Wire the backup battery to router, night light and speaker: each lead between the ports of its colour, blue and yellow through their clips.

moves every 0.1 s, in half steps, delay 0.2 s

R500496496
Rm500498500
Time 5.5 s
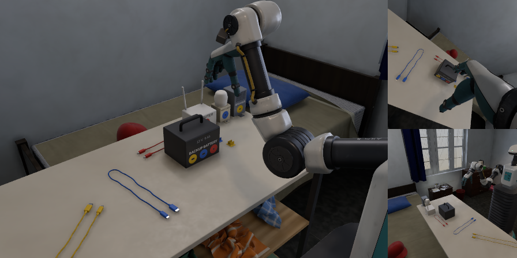C530 R516589466500600500439500579096t515488623i521606624m504606625r487607622l472604602e549603405

Ri498500500m500481499r500489501l500498501
Ri496500500m500456485r500458494l502476507
Ri495500500m502445462r502437467l506446496
Rm502459456r503450448l507439468
Ri498500500m502483469l505462455
Rl501489465
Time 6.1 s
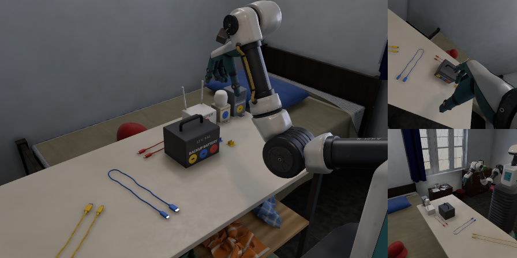C530 R516589466500600500439500579076t515488623i517605624m505552599r488550602l476562605e549603405

Rm500499494l500500486
Rm500500496r500500495l501500495
Rl501501496 B502500503
Rr500501497l500501497 B509499510
R497498499 B518498520
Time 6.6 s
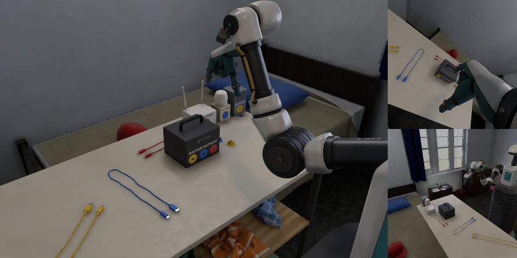C530 R516589466500600500439500579072t515488623i515605624m506544575r490540568l479538562e549603405

B526498530
B532498538
B537497543
B541497548
B543497550
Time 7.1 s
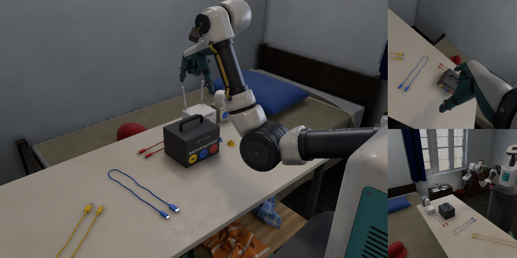C530 R494589470500600500431500572072t515488623i515605624m506544575r490541566l479539560e536603411

B542497550
B540497547
B536498542
B530498535
B523498527
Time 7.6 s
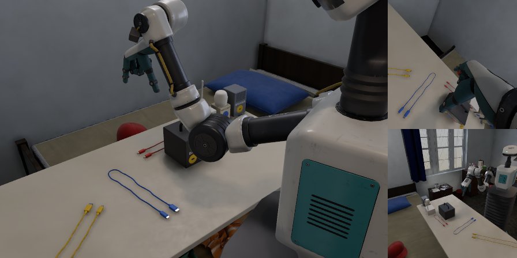C530 R455589471500600500419500558072t515488623i515605624m506544575r490541566l479539560e508603421

B515498518
B506499507
hold
hold
hold
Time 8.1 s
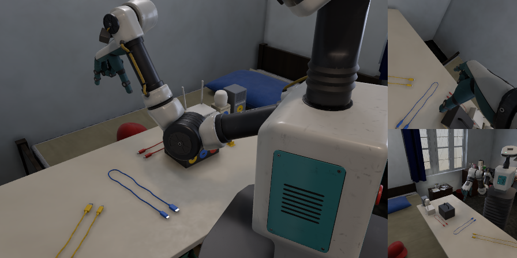C530 R440589469500600500415500552072t515488623i515606624m506544575r490541566l479539560e493603423

hold
hold
hold
R503496496
hold
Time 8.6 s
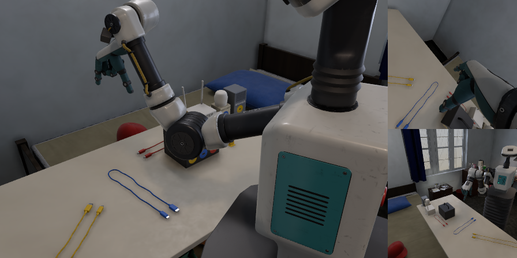C530 R440589469500600500415500552072t515488623i515606624m506544575r490541566l479539560e493603424

hold
hold
R501500497
R499512498e499514503
R499528498e497532504
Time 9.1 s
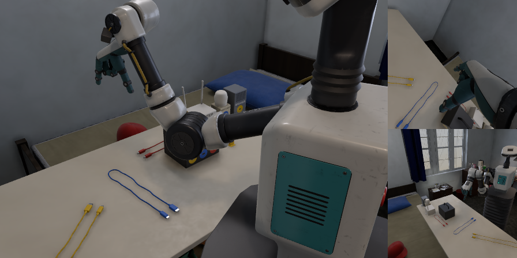C530 R440589469500600500415500552072t515488623i515606624m506544575r490541566l479539560e493603424

R499546498e495548503
R497558499499500498500e496558502
R496568500e498562501
R495566498498500496500e498560501
R495558498498500496500e496552505
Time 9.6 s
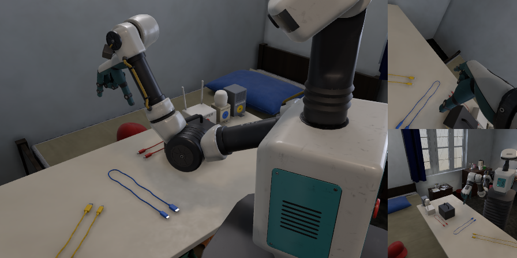C530 R440601470501600499415501552072t515488623i515606624m506544575r490541566l479539560e493612424

R496560500498500496500e496554505
R496566500498500496500e497558504
R496564502498500496500e497556504
R496562500498500496500e496554505
R496560500498500496500e494554506
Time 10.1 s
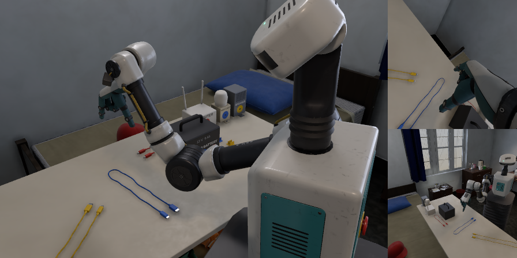C530 R438619470504600497415505552072t515488623i515606624m506544575r490541566l479539560e492627424

R496550500498500496500e490548508
R497526499e492530507
hold
hold
hold
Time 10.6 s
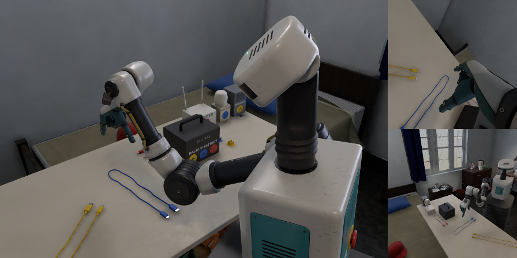C530 R437631471507600496415508552072t515488623i515606624m506544575r490541566l479539560e491640425

R501502497
hold
Rt500506502i500494502
Rt500512501i500489501
Ri500488501
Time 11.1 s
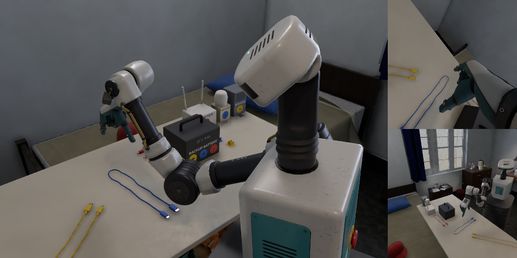C530 R437631471507600496415508552072t515488623i515605624m506544575r490541566l479539560e491640425

Rt500511500i500489500
Rt500511500i500488500
Rt500512500i500488500
Rt500512500i500489500
Rt500511500i500488500
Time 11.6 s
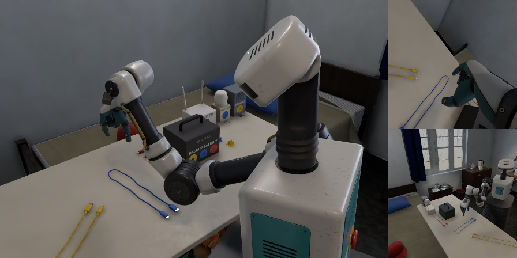C530 R437631471507600496415508552044t515506625i516585626m506544575r490541566l479539560e491640425

Rt500510500i500489500
Rt500509500i500495500
Rt500498500i500498500
Rt501512497i501484496m500500498r500500498l500500499
Rt500503500i499498500m500500499r500500499l501500500
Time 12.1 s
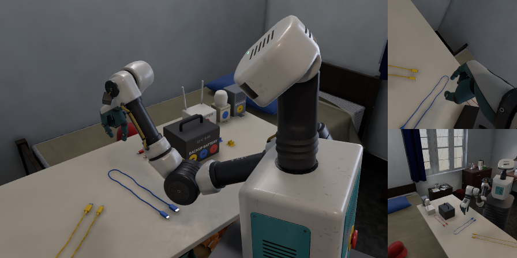C530 R437631471507600496415508552021t515522625i516571626m506544575r490541566l479539560e491640425

Rt501518496i502485496m500500499r500500499l500500499
Rt499497501i499505501m500500501r500500501l500500501
Rt499496501i499506501
hold
hold
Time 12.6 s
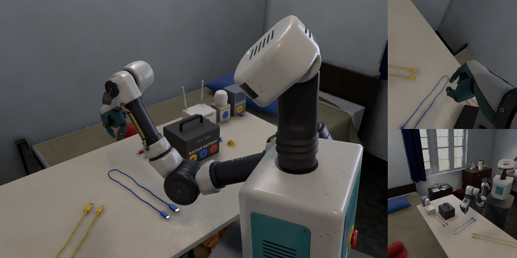C530 R437631471507600496415508552008t515530623i516562624m506544574r490540566l478539559e491640425

hold
hold
R500496496
hold
R500494496
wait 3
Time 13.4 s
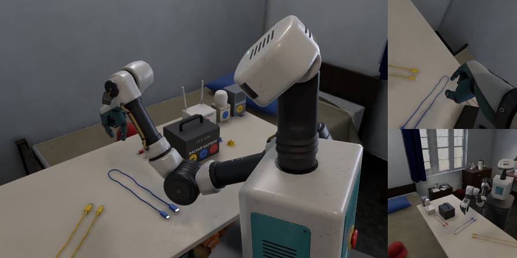C530 R437631471507600496415508552017t515525624i515569625m506544574r490540566l478539560e491640425

R505506509500502500500
R511520524502504499500
R518540549504506500500
R521554568505510502500
R523564581505512502500
R525566584505512502500
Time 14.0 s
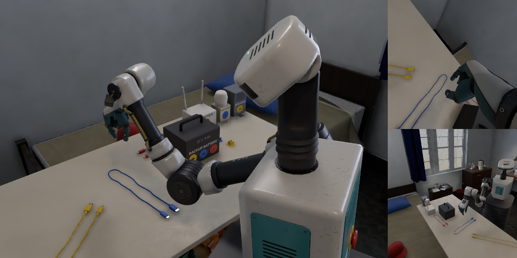C530 R438634474507600496416508554017t515525624i515569625m506544574r490540566l478539560e493643428

R525568587507512501500
R526570589507512501500
R526570586507512501500
R526568586507512501500
R524564582507512501500
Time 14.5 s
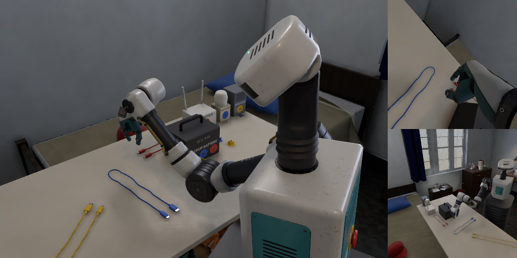C530 R445653499506600501422504563017t515525624i515569625m506544574r490541566l478539560e506651440

R522560577506510499500
R515546558506508499500
R511528537504506500500
R506510515
hold
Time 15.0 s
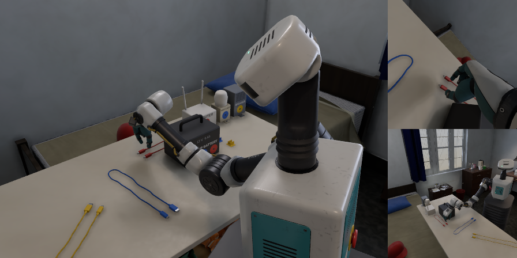C530 R450670520507600505429502570017t515525624i515569625m506544574r490541566l478539560e515653449

R501496497
hold
hold
R501502497504500498500t501506499i501496499
R503512496507500496500t502518496i502484496m500500498r500500498l501500498
R503524494510500492500t501508499i501494499m500500499r500500499l500500499
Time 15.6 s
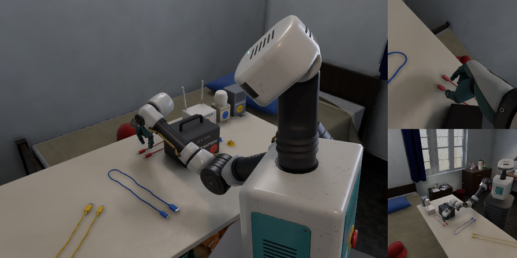C530 R451672522507600506430501571017t515525624i515569625m506544574r490541566l478539560e516653449

R503532494512498489500t502518494i502484494m500500498r500500498l500501498
R502534495510498490500t499491502i498508502m500500501r500500501l500500501
R502530495508500493500i498509503
R503518496m500500502
R503510496
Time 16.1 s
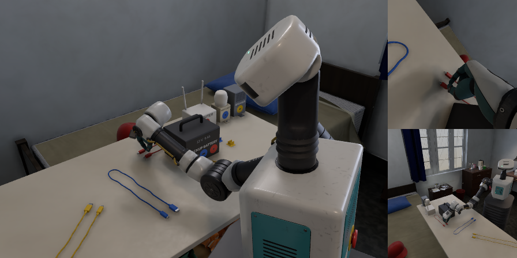C530 R451679522513598514429500571000t516540621i517555622m506544572r490540565l478539558e516656445

hold
hold
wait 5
R499494498
hold
hold
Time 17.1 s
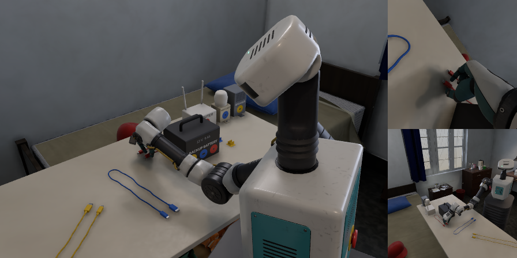C530 R452682522514598515429499571012t515528624i515565625m506544574r490540566l479539560e516657444

hold
hold
R501498497
R501500497
hold
R501500497
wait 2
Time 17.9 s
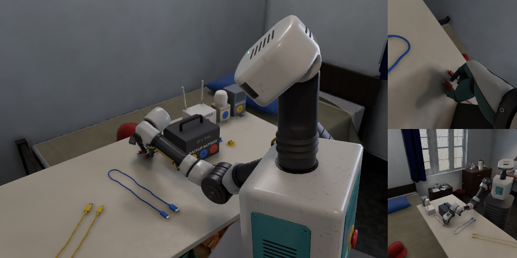C530 R452682522514598515429499571012t515528624i515565625m506544574r490540566l479539560e516657444

R501496497
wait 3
R501498497
R501500497
hold
R501498497
R501498497
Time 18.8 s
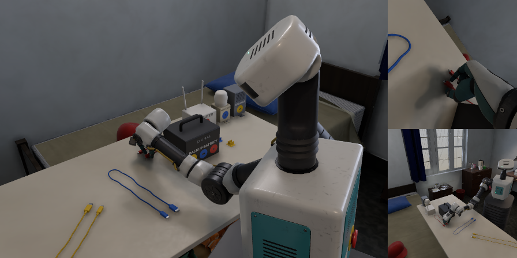C530 R452683522514598515429499571012t515528624i515565625m506544574r490540566l479539560e516657444

R501500497
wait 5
R501498497
hold
Rt500501501
hold
hold
hold
R502500499
Rt501500499
hold
R502502499
R502502499
R503504501499498498500
Rt500505500i500495500
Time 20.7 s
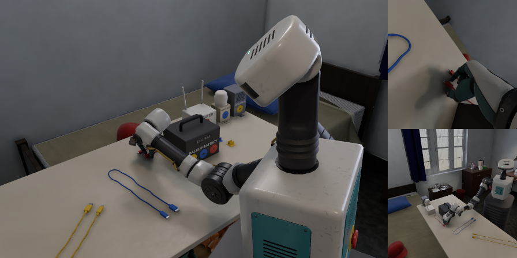C530 R452683522514598515429499571012t515528624i515565625m506544574r490540566l479539560e516657444

R504504500
hold
Rt500504500i501494500
Rt500504500i501494500
Rt500504500i501493500
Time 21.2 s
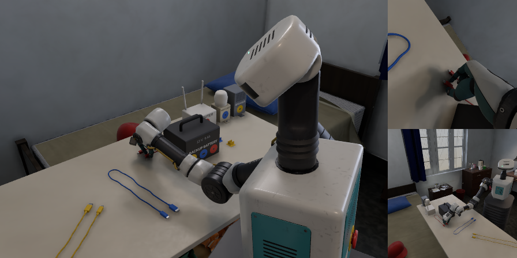C530 R452683523514598515429500570006t515532624i515562626m506544574r490540566l479539560e516657445

Rt500504500i501492499
Rt500502499i501493498
Rt500509497i502487495m500500498r500500498l500500498
Rt501515494i503482493m500500497r500500497l501500497
Rt502518494i504482493m500500497
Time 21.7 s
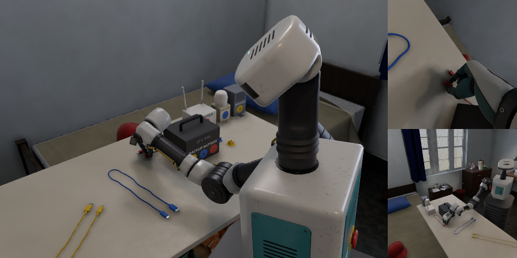C530 R452683523514598515429499570002t515535625i515559627m506544574r490540566l479539560e516657445

R503504496i503482493m500500497r500500497l501501497
R503500496m500500497r500500497
R502492495m500500497l500500498
R503478496m500500497r500500497l500500498
R501460497t502514495i503484494m500500497l500500498
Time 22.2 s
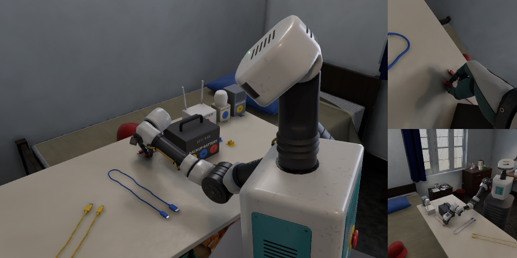C530 R452683523514598515429500570000t515536624i516557626m506544570r490540562l479540555e516657445

R501452497t502509497i502489496m500500497r500501497l500501498
R501458497t501507498i501491497m500500497l500501498
R501470497m500500497r499501498
R501482497t501509497m500501498r499501499l500501499
hold
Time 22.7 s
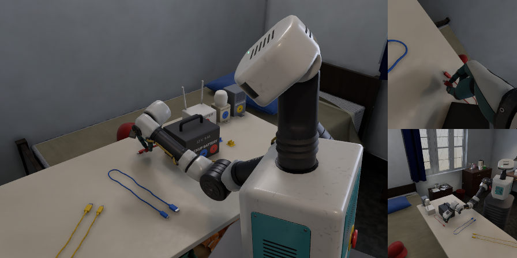C530 R452676523515598515429500570001t515535624i516557626m506544565r491541558l479540552e515655446

hold
hold
R496496489500490500500
R489496476501478502500
R482494455499460503500
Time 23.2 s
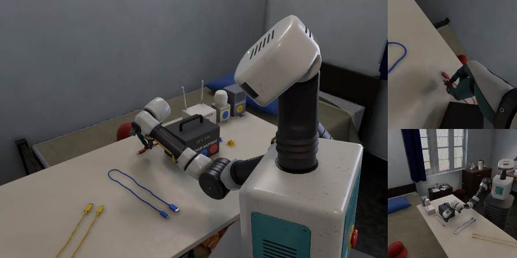C530 R452674523515598515429500570001t515535624i516557626m506545564r490542557l478541551e515654446

R478494439496444502500
R485494431496434502500t502510497r500501500
R498496430496428502500t502512497i502489497r500501499
R518498429495426503500t502513496i502488496
R534498429494428501500t502514495i503485494m500500499
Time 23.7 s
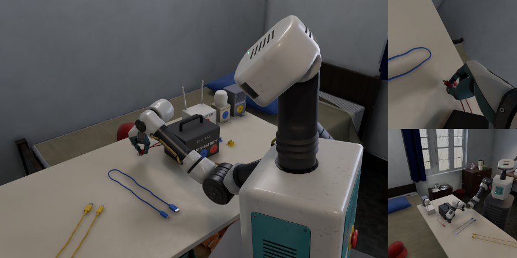C530 R448673511507598518408500539001t515535624i516557626m506545564r490542557l478541551e518658444

R548498428494428501500t502515494i503483493
R556498431493432499500t502517494i503482493
R564500433495436498500
R571500434495438498500
R577500433494438497500
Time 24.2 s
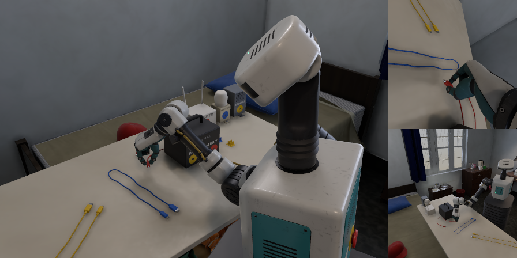C530 R456674494496599515403500476000t516536624i516557626m506545563r490543556l478541551e533663449

R581500435494440497500
R582500437494442497500
R582500442495446496500
R586500444495446496500
R585502447496446497500
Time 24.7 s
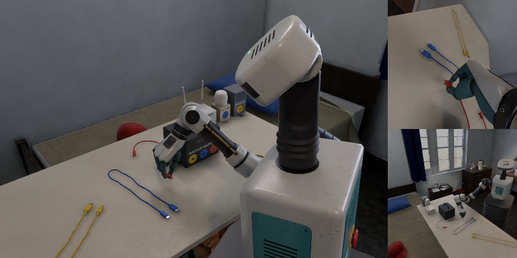C530 R475675478491599508428500430000t516536624i516557626m506545563r490543556l478541551e555663457

R588504452496446497500
R590506456498446496500
R589506463498448496500
R586506469499452498500
R567504477499462498500
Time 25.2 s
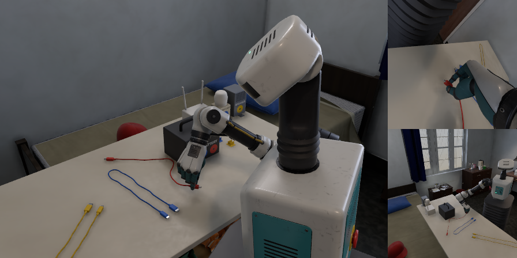C530 R498676465491600503469500405000t516536624i516557626m506545563r490543556l478541551e576654464

R544502485499476498500
R520500491499488498500t502515495i502485494
Rt501509497i501490496r500501499
Rt501508498i501492497r500501500
hold
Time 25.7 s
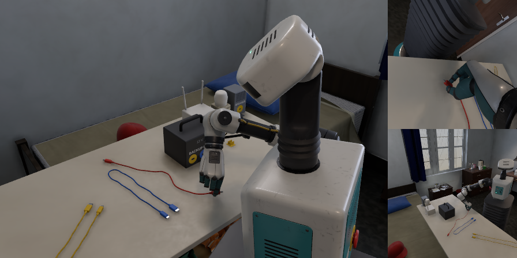C530 R512678460492600500497500400000t516536624i516557626m506545563r490543556l478541551e589642468

Rm500500501
hold
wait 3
R499498498
hold
hold
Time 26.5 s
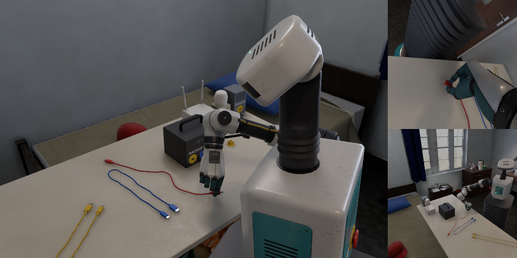C530 R512678460492600500498500400001t516535624i516558626m506545564r490543556l478541551e589643468

R501498497
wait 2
R503502505500496500500
R508508511500494500500
R510516515500494500500
R513518516501492502500
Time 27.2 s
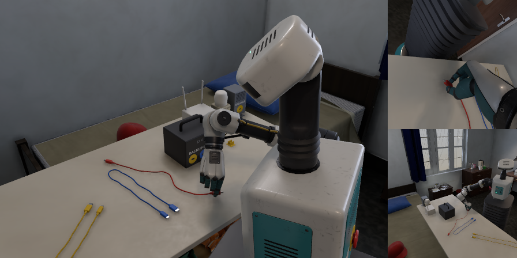C530 R513679461492600500499500400001t516535624i516558626m506545564r490543556l478541551e588643468

R508516511
R503508505502498499500
R500502500
hold
hold
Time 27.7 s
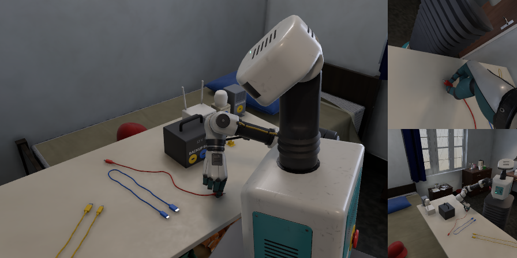C530 R515683464492600500503500400001t516535624i516558626m506545564r490543556l478541551e589644467

Rt500504499i500496499
Rt501500500i500499500
Rt500498500i500502500
Rt500496500i500504500
Rt499493500i499508499m500500502r500499502l500499501
Ri499506500r500498506l500499504
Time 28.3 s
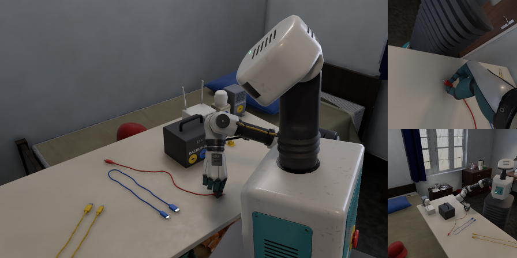C530 R515683464492600500503500400003t516534625i516559626m506545564r490543556l478541551e589645466

Rt499497500i499503500m500498505r500499504l500499503
Rm500499504r500497504l501499505
R501494497m500498505r500498504l501499504
R501488497m500498504l501499504
R501474497m500499504l500500502
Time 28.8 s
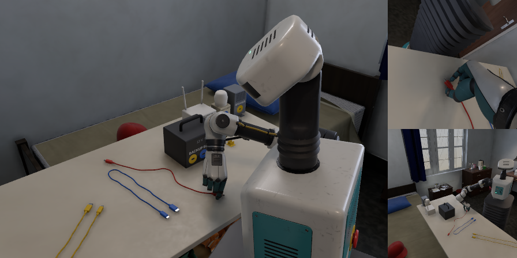C530 R515683464492600500503500400012t515528625i515566626m507544568r490541561l478540555e589645466

R499456498r500501502
R499448498l500500501
R499454498m500501501
R501468497
R501484497
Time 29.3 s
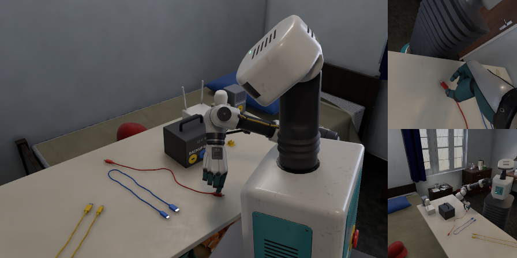C530 R515676464492600500503500400011t515528625i515566626m507542573r490540566l479539559e590638470

Rm499501501
R499496498
hold
R499496498t500495500i500505500
R496492505501510497500t500491500i500508500
R491486516502522495500
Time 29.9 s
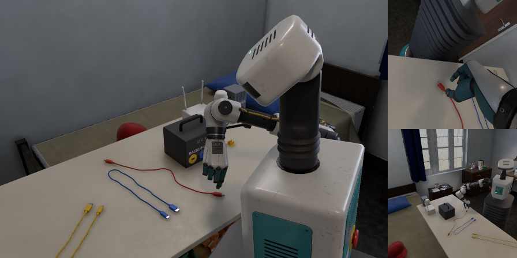C530 R515672464492600500503500400012t515528625i515566626m506543574r490540566l479539560e590634472

R484476534501542490500
R480470547500558487500
R476464556498568483500
R474462560498572483500
R473460563495574482500
